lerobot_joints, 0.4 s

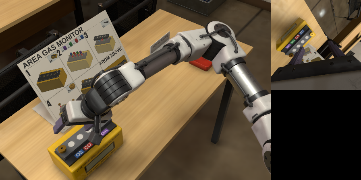R joints 33 104 -75 114 79 -78 114, 733 249 263, 52 26 -81, 34 81 48, 80. Torso joints 611. Base. Camera 276 502 925, 45 -51 -73, -77 -63 -4
{"j1.pos": 33.1, "j2.pos": 104.0, "j3.pos": -75.1, "j4.pos": 114.4, "j5.pos": 79.0, "j6.pos": -78.1, "j7.pos": 113.8, "grip.pos": 73, "t1.pos": 611.0, "forward.pos": 0.0, "left.pos": 0.0, "turn_left.pos": 0.0}

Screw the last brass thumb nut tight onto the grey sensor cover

{"done": true}
